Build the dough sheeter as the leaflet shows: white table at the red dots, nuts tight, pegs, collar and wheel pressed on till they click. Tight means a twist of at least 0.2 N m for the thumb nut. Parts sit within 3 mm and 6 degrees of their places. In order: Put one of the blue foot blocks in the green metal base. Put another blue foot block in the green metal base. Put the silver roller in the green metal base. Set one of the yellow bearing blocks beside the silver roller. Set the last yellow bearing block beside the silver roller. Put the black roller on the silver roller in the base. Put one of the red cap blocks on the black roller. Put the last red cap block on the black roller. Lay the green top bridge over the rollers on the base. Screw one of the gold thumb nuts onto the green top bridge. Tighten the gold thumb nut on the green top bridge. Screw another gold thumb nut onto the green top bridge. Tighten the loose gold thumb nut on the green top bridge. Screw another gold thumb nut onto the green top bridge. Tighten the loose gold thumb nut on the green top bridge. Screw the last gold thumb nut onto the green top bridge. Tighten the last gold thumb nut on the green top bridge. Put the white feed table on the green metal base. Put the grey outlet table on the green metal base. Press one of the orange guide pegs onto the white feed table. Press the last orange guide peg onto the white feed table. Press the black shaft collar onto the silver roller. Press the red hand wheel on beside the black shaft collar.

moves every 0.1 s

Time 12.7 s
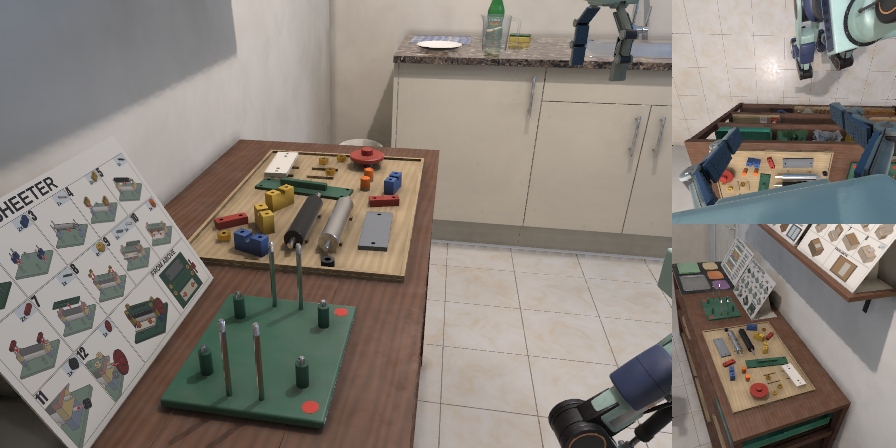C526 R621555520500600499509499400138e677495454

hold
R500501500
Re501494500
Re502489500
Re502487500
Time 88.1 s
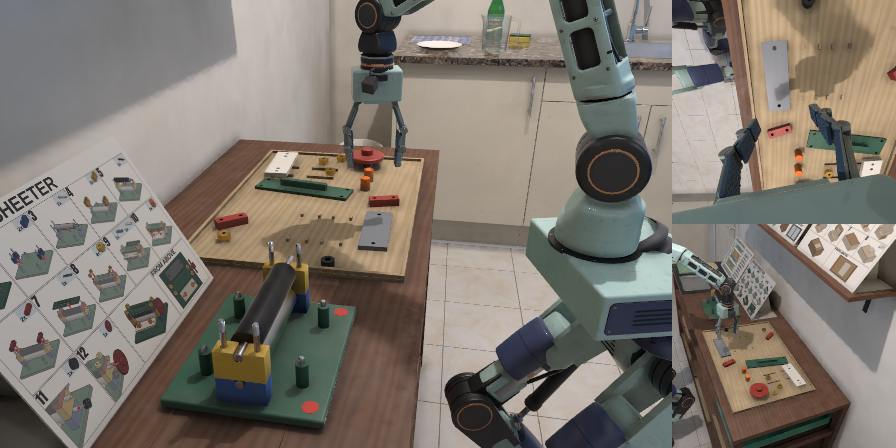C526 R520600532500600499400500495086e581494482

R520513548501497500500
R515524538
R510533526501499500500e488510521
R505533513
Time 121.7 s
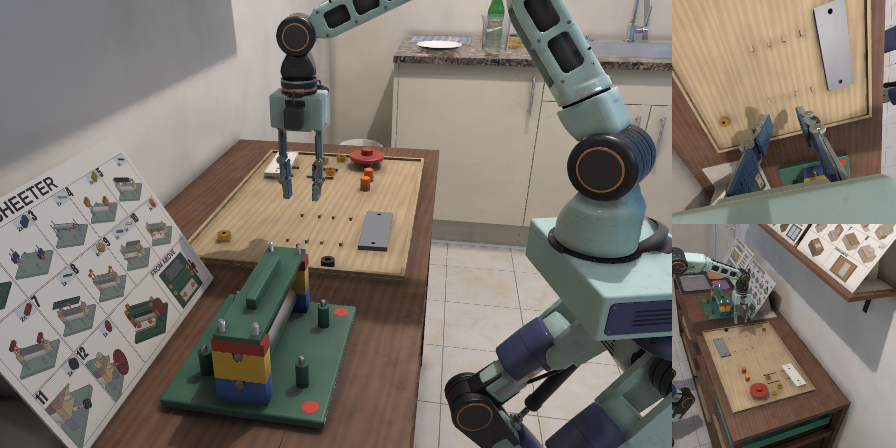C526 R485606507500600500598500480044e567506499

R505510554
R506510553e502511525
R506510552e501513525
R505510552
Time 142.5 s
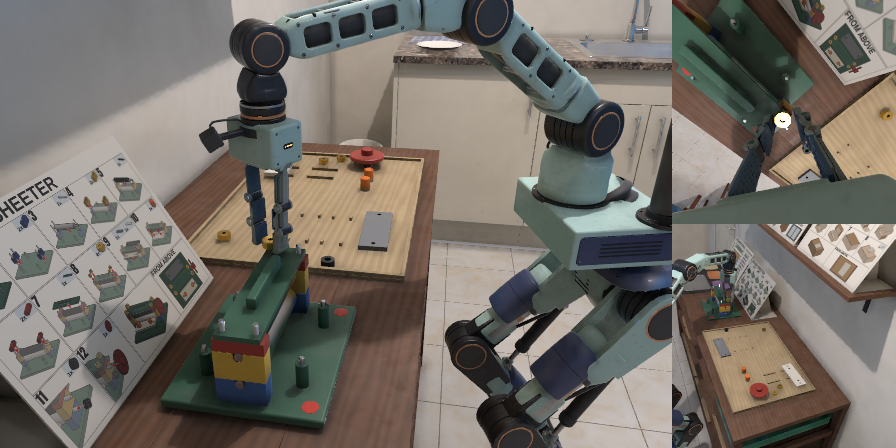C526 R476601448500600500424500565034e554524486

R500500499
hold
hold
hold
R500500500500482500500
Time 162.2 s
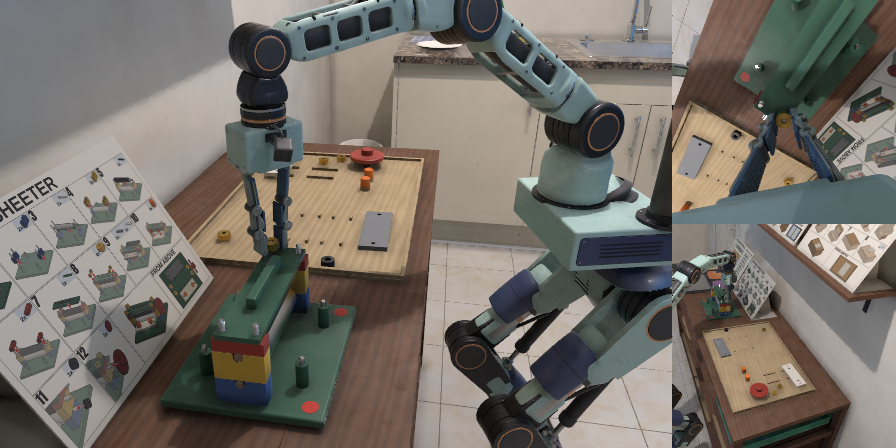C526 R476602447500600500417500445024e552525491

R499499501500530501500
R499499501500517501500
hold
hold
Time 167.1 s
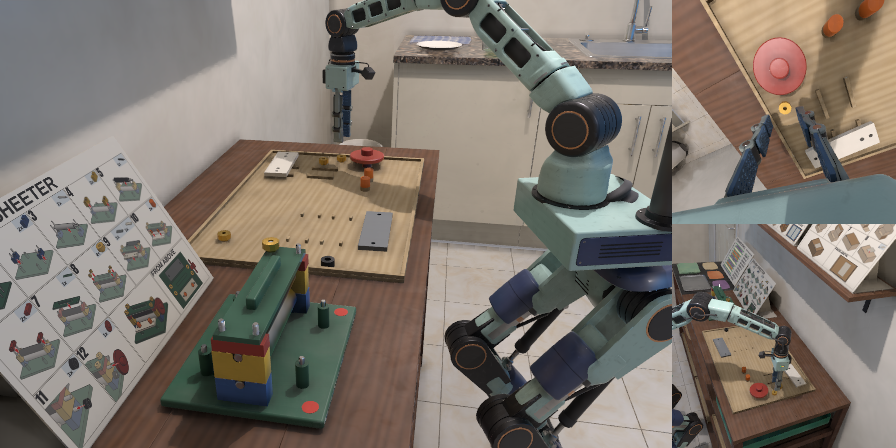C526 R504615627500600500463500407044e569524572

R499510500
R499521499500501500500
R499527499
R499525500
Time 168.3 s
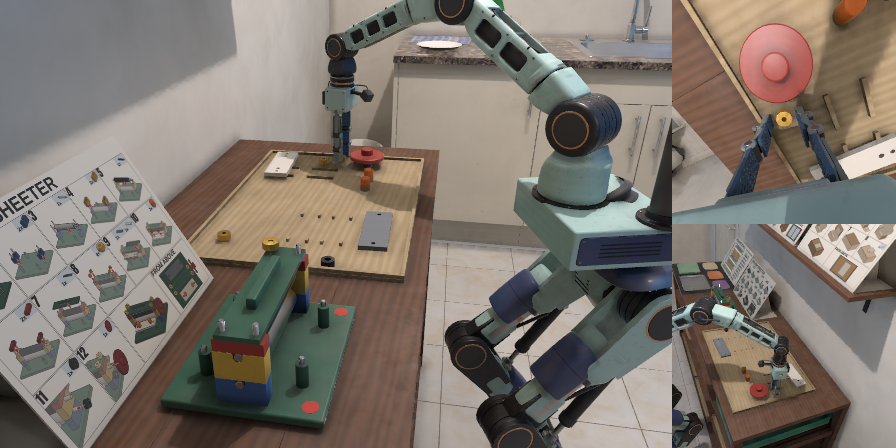C526 R504628627500600500462500407040e567528573

hold
hold
hold
hold
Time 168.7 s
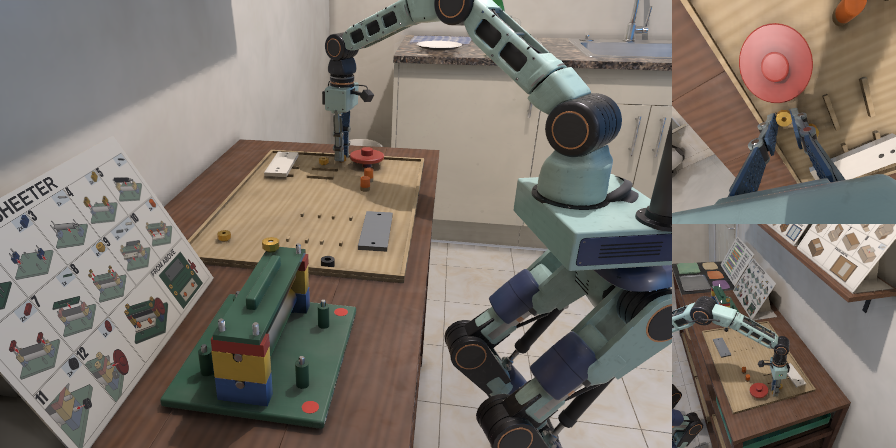C526 R504628627500600500462500407024e567528573

hold
R500485499
R500470495500497500500e509488497
R498463482500490500500e511480491
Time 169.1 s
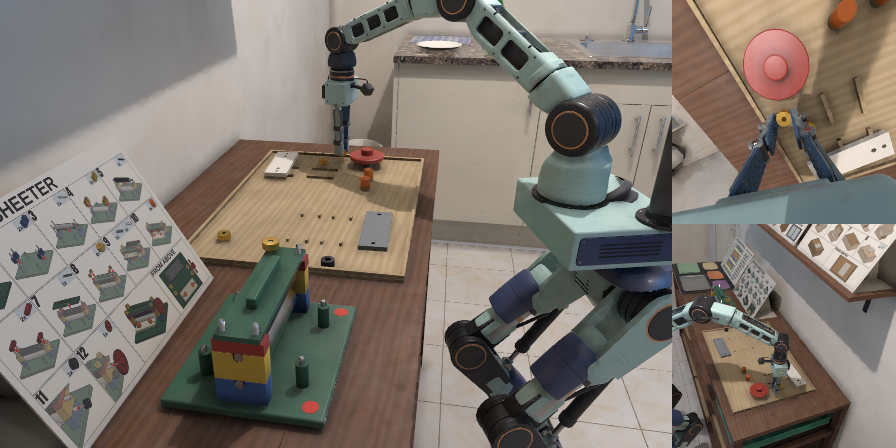C526 R504622626500600500464500407024e569526573

R497468468499482500500e511475483
R494477455500475500500e509474478
R494487449500471499500
R495492447500469499500
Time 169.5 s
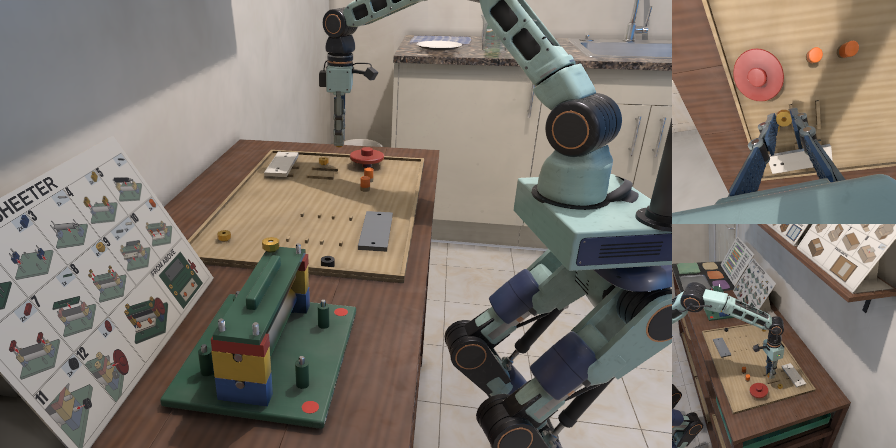C526 R502612609499600501498501400024e573515564

R495493447499469499500
R494492446499469500500
R494492448500470500500
R495492448500471499500
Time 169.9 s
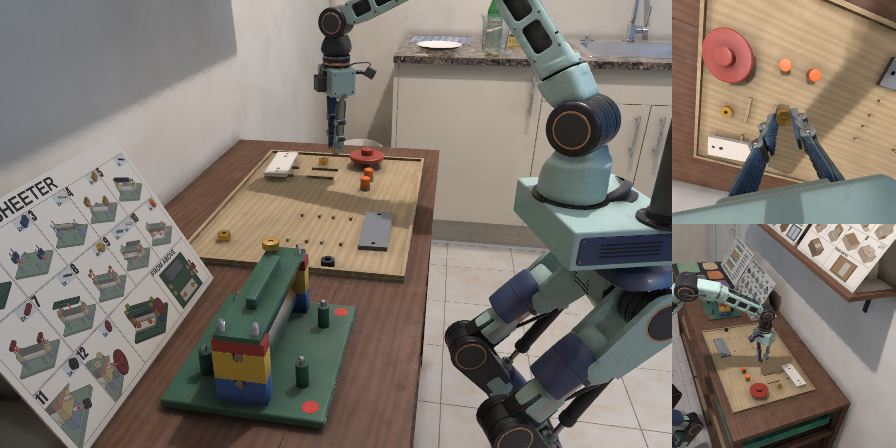C526 R500609586499600501543501410024e577507555

R495493447499470499500
R494493447499470499500
R494492447499470500500
R494492447500470500500
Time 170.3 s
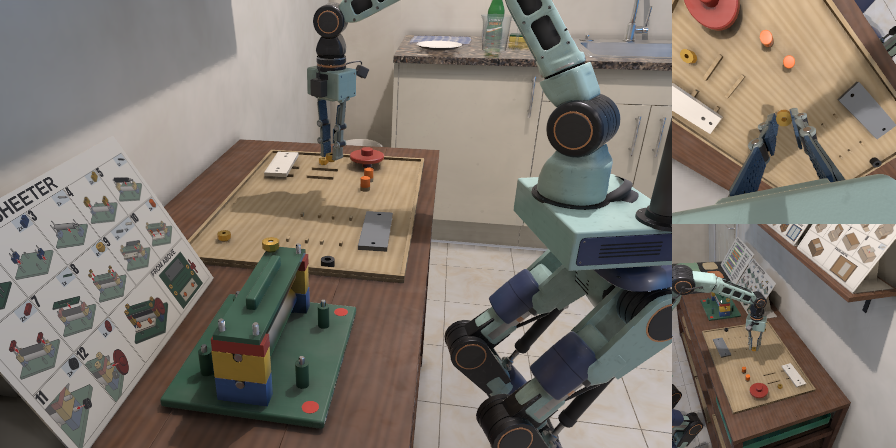C526 R498606563500600500578500438024e579503548

R494492448500470500500
R495493446500469499500e498498492
R495493447499469499500
R494493448499470500500
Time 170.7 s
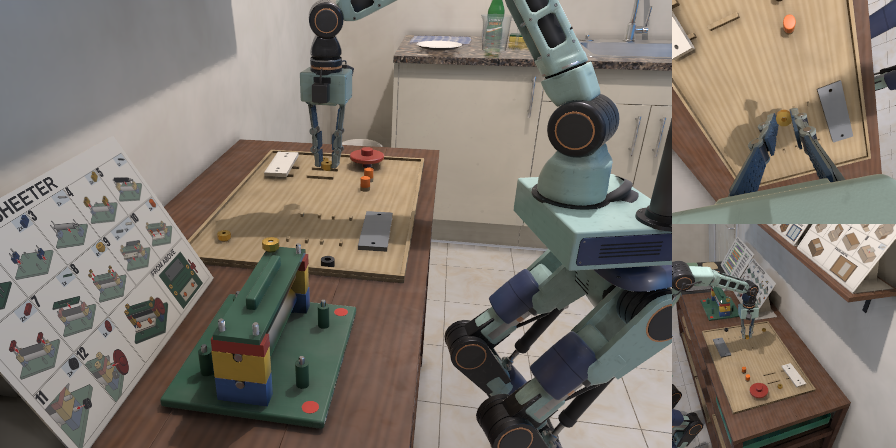C526 R496602540501600501598500479024e578502544

R494493447499471500500
R495492447500470500500
R495492447500470500500
R495493448499470500500
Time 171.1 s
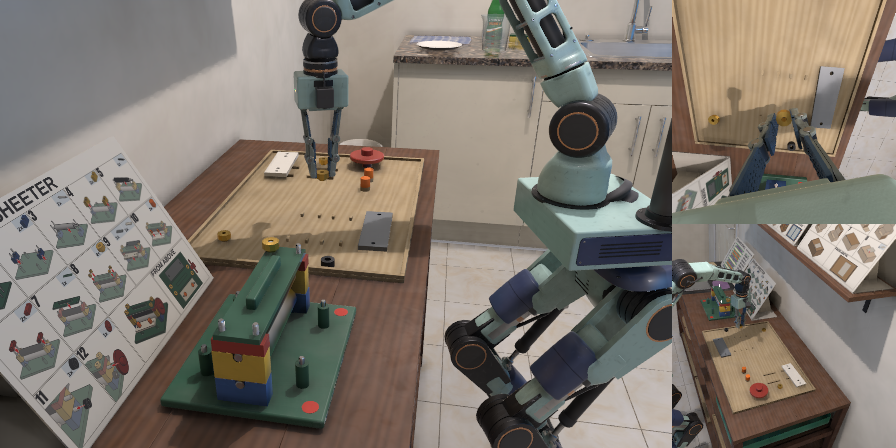C526 R494599517501600501597499524024e574503539

R494493447499469500500
R494493448500470500500
R494493448500471500500
R495493447499470500500
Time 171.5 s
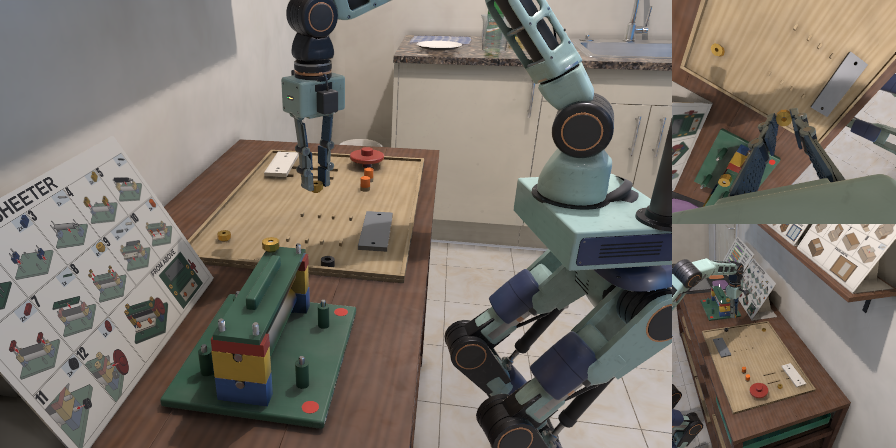C526 R491596494501600501576499565024e567506534

R495492447499470500500
R495492448500470500500
R494493447500470501500
R494493448499470501500e477520477
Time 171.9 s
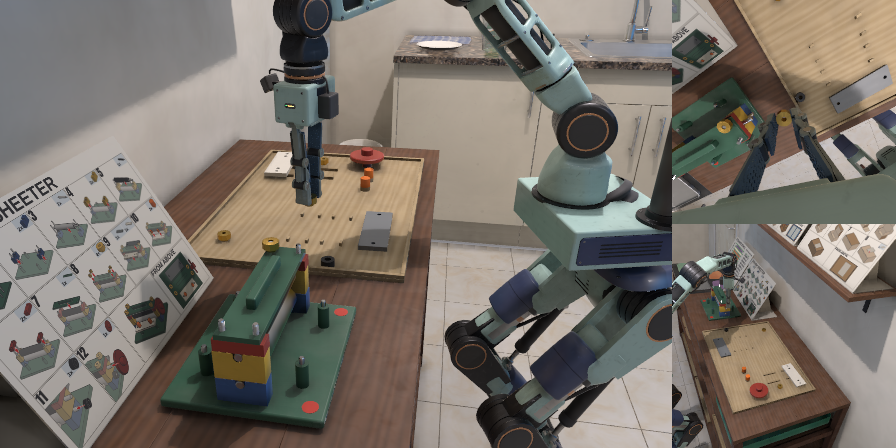C526 R490593474501600501544499590024e558512525

R495493448499470500500e478522474
R495494449499471500500e480521468
R495497453500474501500e484520467
R497506466500481501500
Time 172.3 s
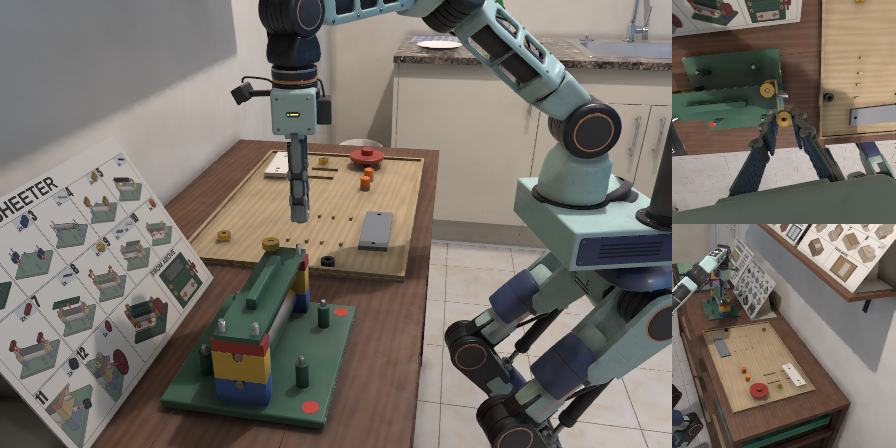C526 R487590450501600501497499600024e549522511

R498514483499490500500
R499510494499496500500
R500503499
hold
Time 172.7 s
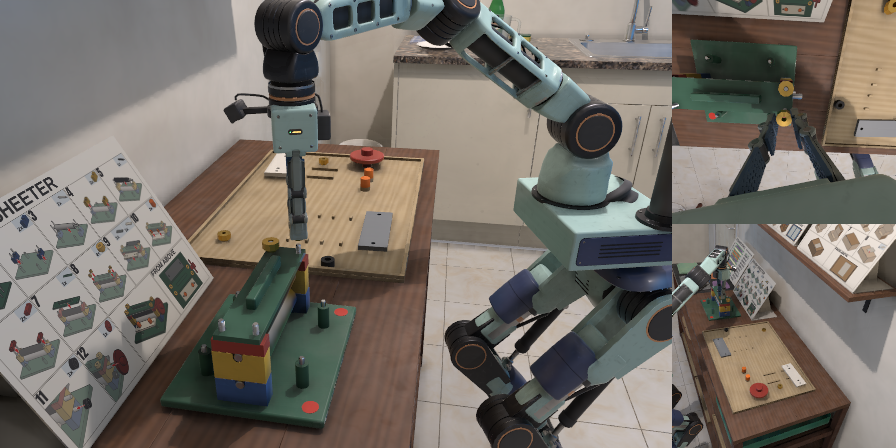C526 R487594445501600500487500599024e547525508

hold
hold
hold
R499504501
R499508501
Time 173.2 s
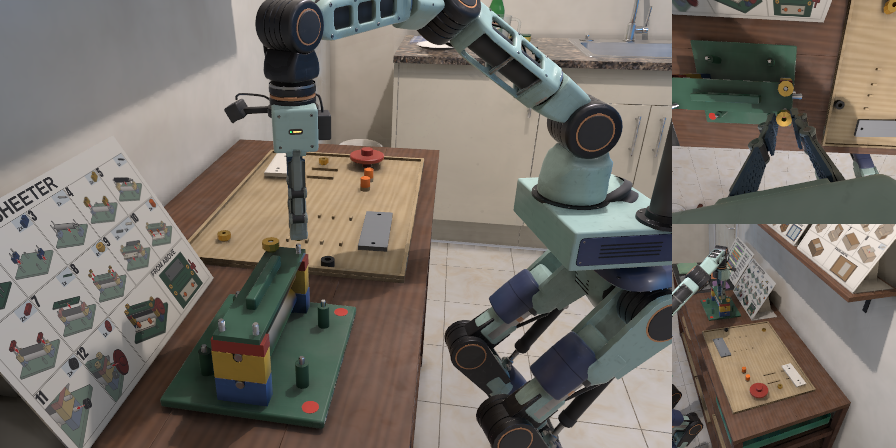C526 R487594445501600500488500599024e547525509

R499508501
R500506500
R500505500
R500504500
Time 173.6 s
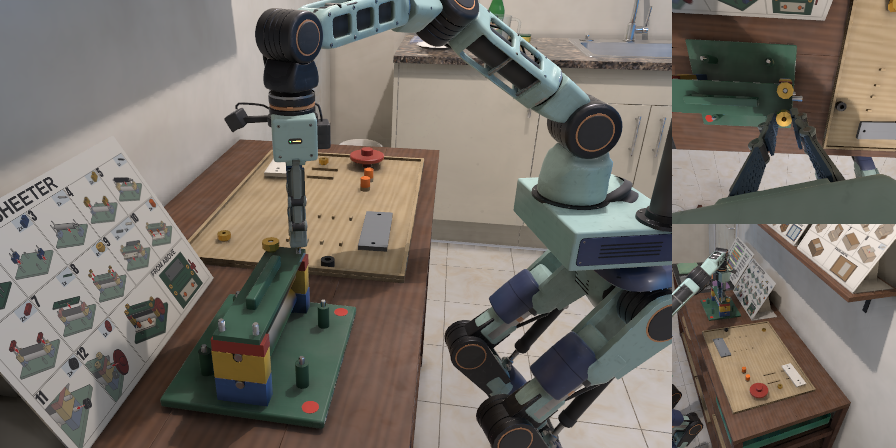C526 R487598445501600500488500599024e546526509

R500502500
R500501500
hold
hold
R500502500
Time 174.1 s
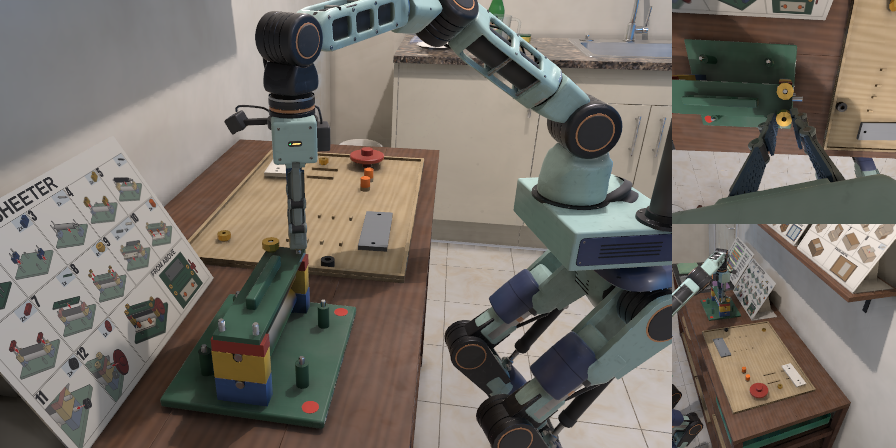C526 R486598445501600500488500599024e546526509

R500504500
hold
R500502500500502501500
R500502500500516501500
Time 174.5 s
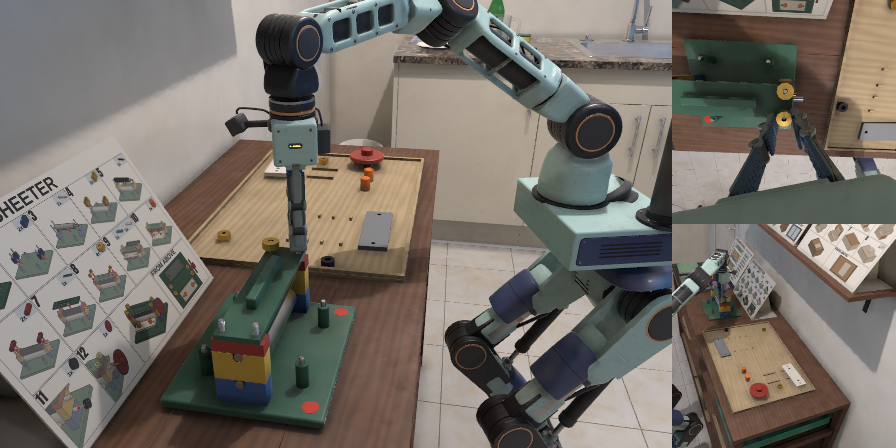C526 R487599445500600500489500599024e546526509

R500502500500533500500
R500502500500546500500
R500501500500552500500
R500501500499554500500
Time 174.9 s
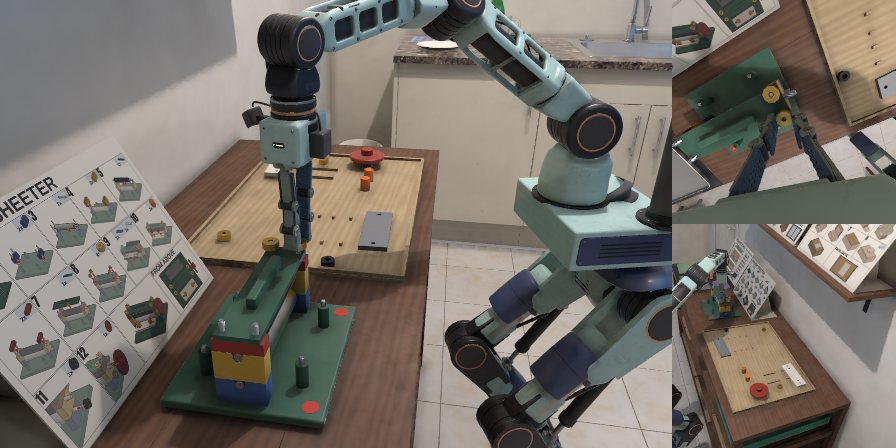C526 R487599445500600500548500588024e549523507

R499501500499555500500
R499501500500554500500
R499501500500555500500e504496494
R499501500499555500500
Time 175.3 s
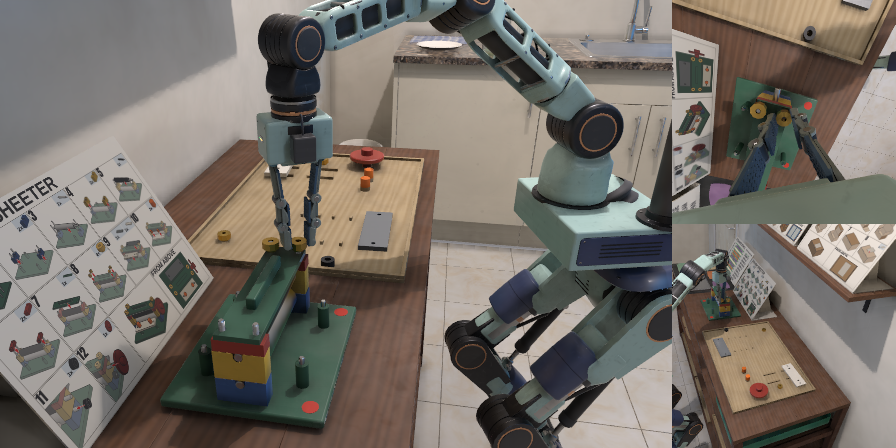C526 R487599445500600500597500524024e551521504

R499501500499554500500
R499501499500554500500
R499501499500555500500
R499501500500554500500
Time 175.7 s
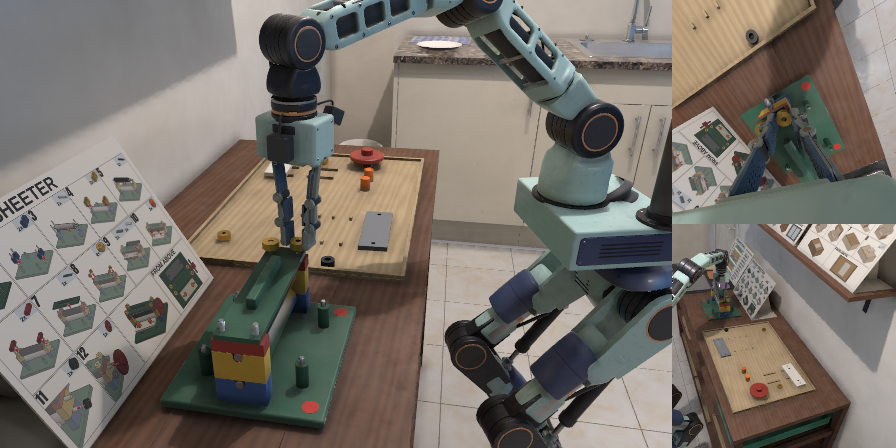C526 R487599445500600500585500447024e554518501

R499501500499555500500
R499501500499555500500
R498501500499555500500
R498501500500555500500
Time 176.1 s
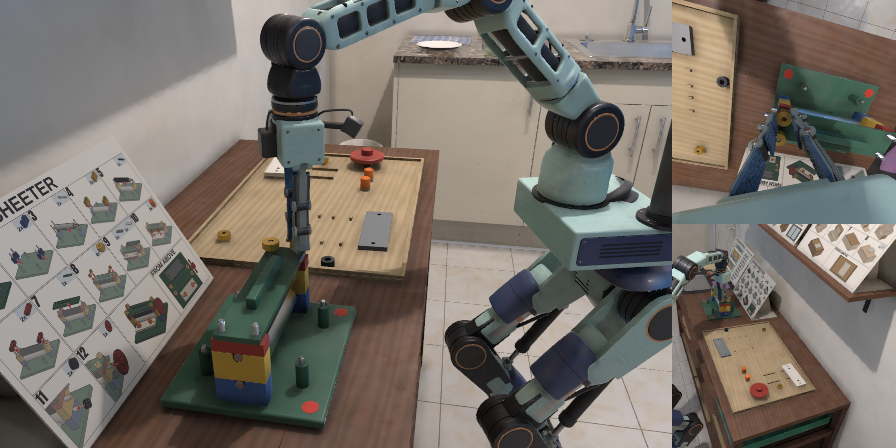C526 R487599445500600500519500402024e557517497

R498501500500555500500
R498501500499554500500
R499501500499554500500e504499495
R499501500500554500500
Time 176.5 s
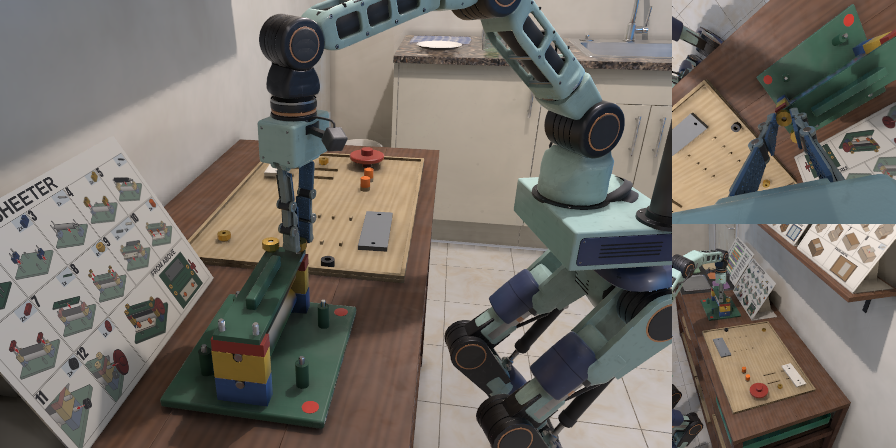C526 R487599445500600500441500419024e559516493

R499501500500554500500
R499501501500554501500
R499501501500555501500
R499501501500555500500
